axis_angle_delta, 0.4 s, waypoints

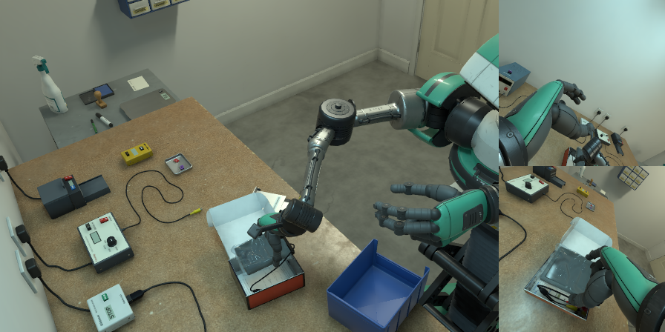R 622 -207 975, 17 -1 -99, -12 -99 -1, 50, tips 14 4 124, 15 95 126, 6 45 63, -10 43 56, -22 42 51. L 540 84 1321, 42 -89 -16, -91 -40 -11, 50, tips 15 -14 124, 24 -80 126, 6 -79 125, -10 -40 67, -21 -39 60. Camera 967 457 1862, -34 -69 -63, -85 52 -11

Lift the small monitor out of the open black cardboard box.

right position: -1.0 0.5 8.1; rotation: 0.31 -0.37 0.87 15.3; gripper: 3.6; thumb: 0.3 3.6 -0.5; index: 0.1 -3.0 0.0; middle: 0.0 0.0 0.0; ring: 0.0 0.0 0.0; little: 0.0 0.0 0.0
left position: -0.7 -2.8 2.6; rotation: 0.52 -0.66 -0.54 15.7; gripper: 4.1; thumb: 0.0 -0.1 0.0; index: 0.0 0.4 0.0; middle: 0.0 0.2 0.0; ring: 0.0 0.0 -0.1; little: 0.0 0.0 -0.2
